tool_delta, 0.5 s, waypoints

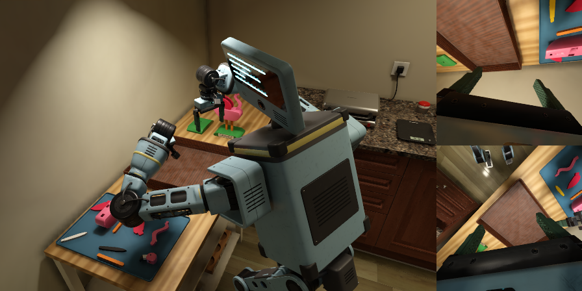R -56 642 1105, 0 100 0, -79 0 -61, 110. L -287 747 1046, -34 82 46, -79 1 -61, 110. Base. Camera 1010, -2 56 83, 100 3 0

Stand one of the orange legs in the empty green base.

R500499500500500500500 L500499499 B533551530
